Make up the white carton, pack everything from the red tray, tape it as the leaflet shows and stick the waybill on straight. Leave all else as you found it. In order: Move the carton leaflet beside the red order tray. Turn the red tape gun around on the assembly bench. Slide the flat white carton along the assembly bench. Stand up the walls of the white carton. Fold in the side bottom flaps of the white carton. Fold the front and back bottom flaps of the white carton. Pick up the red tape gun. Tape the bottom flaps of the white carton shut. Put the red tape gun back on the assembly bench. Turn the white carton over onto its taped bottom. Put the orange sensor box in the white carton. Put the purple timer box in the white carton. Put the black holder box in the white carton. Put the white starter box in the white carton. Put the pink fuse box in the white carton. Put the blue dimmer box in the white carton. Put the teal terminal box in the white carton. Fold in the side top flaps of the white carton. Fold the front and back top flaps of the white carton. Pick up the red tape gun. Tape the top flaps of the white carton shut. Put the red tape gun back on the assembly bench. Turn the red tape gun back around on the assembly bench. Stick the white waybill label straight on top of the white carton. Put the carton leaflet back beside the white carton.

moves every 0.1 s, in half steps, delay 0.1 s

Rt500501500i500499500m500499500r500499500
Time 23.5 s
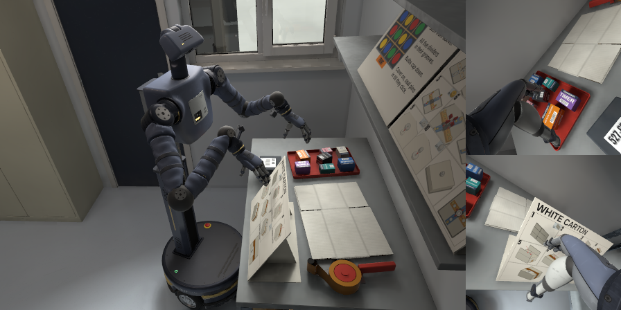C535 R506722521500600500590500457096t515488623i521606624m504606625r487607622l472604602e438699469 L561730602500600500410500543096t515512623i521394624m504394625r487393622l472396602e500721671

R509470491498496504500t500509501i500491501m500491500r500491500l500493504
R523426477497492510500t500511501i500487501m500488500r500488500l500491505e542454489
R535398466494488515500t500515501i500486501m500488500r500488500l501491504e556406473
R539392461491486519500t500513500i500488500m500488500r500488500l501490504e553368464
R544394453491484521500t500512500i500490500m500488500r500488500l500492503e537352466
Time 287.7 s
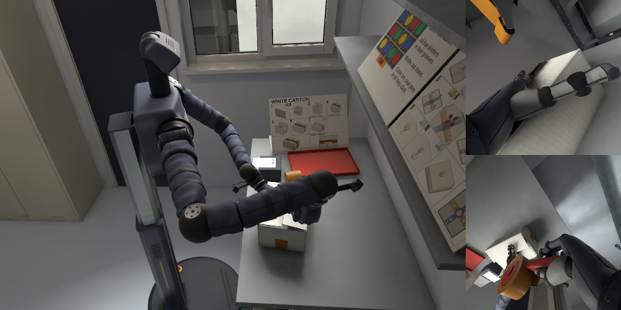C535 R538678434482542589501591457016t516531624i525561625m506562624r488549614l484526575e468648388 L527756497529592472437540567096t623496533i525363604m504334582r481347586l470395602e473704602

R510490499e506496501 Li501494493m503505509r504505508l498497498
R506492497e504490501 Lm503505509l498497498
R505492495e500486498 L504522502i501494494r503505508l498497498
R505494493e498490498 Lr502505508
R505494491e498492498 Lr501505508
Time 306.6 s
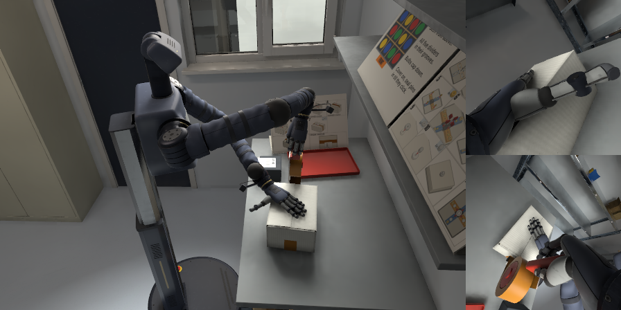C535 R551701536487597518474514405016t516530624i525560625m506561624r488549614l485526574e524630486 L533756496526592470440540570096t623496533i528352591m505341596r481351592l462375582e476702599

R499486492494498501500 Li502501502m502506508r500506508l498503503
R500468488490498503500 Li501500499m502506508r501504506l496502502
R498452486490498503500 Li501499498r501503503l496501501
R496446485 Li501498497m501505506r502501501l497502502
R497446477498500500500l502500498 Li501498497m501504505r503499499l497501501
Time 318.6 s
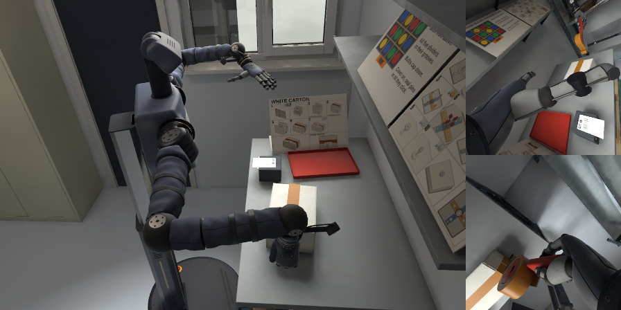C535 R524697408501562579489578439016t517533624i518564625m506564624r488546612l486525566e445651385 L516666608516596478443528578096t623496533i527356597m504346602r483356598l461376584e421639660

R500498500 Ll500501501
hold
hold
R502496500
R506494499500500498500
R514492498499496496500
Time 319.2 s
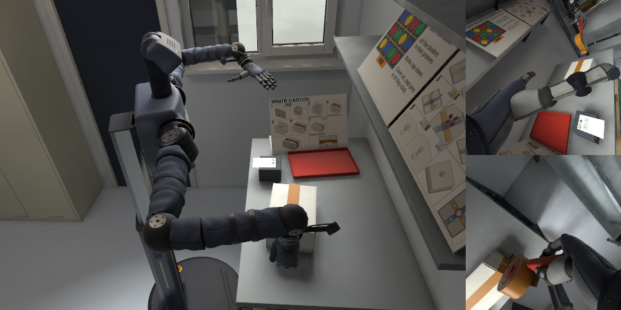C535 R525697408501562578489578438016t517533624i518564625m506564624r488546612l486525566e446650385 L516666608516596478443528578096t623496533i527356597m504346602r483356598l461377585e421638660

R523490497499494496500
R531486496497492494500e526482499
R538484499495490491500e530478500
R548482504495488489500e540480501
R555482509496484487500e548484502
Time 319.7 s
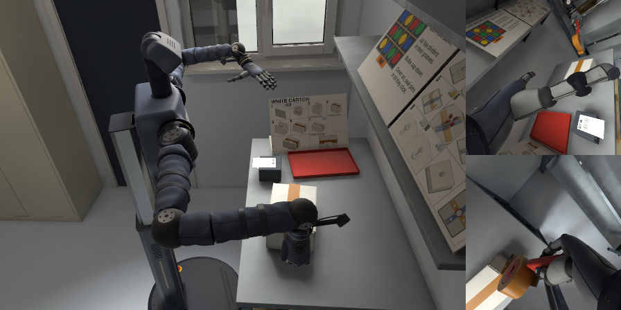C535 R534694407499566575499575434016t517533624i518564625m506564624r488546612l486525566e454646386 L516667608516596478443528578096t623496533i527356597m504346602r483356598l461377585e421639660

R563482514494482487500e554484505
R572482523492480485500
R578484534490478481500
R583488547491476479500e562500516
R585492561491474475500e564506518 Le502496500
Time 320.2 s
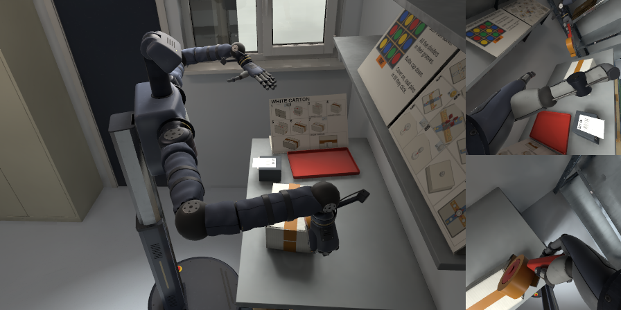C535 R554691414494573568524567430016t516533624i518564625m506564624r488546612l486525566e469644389 L516667608516596478443527578096t623496533i527356597m504346602r483356598l461377585e421638660

R586496572493472473500e563526524 Le500494502
R582504581494472471500e561540526 Le500496502
R581512591494472467500e560552532
R576518601495472463500e552558533
R564522597497476463500e538564531
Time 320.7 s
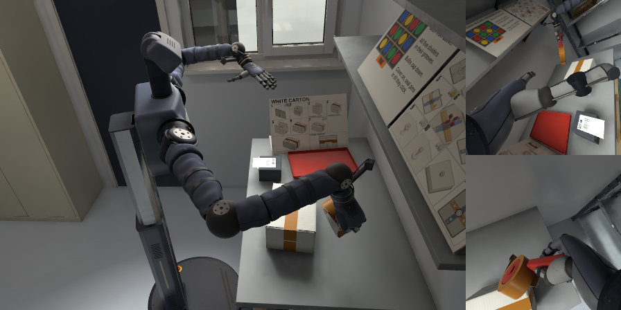C535 R577694438499580560561548437016t516533624i518563625m506564624r488546612l486525565e485654396 L516667608516596478443527578096t623496533i527356597m504346602r483356598l461377585e421637660

R553524590499480464500e530572532
R542526578499486464500e518578533
R533528561498490466500e502578529
R523530541500494466500e491576525
R515532524502498470500e479574522
